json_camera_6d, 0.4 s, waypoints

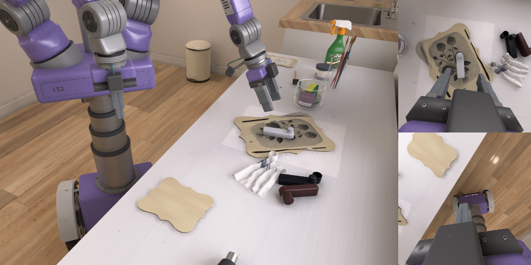R -196 -51 748, 0 83 56, -95 17 -26, 0. L 222 -94 925, 41 84 35, -49 53 -69, 63. Camera 1332, 0 -83 -56
{"right": {"position": [-0.196, -0.051, 0.748], "rotation": [0.312, 0.536, -0.785, -0.950, 0.172, -0.261], "gripper": 0.000}, "left": {"position": [0.222, -0.094, 0.925], "rotation": [0.769, -0.115, -0.629, -0.487, 0.531, -0.693], "gripper": 0.063}}

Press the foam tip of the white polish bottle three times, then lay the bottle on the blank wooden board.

{"right": {"position": [-0.196, -0.051, 0.748], "rotation": [0.312, 0.535, -0.785, -0.950, 0.172, -0.260], "gripper": 0.000}, "left": {"position": [0.237, -0.065, 0.950], "rotation": [0.789, -0.342, -0.510, -0.281, 0.538, -0.795], "gripper": 0.063}}
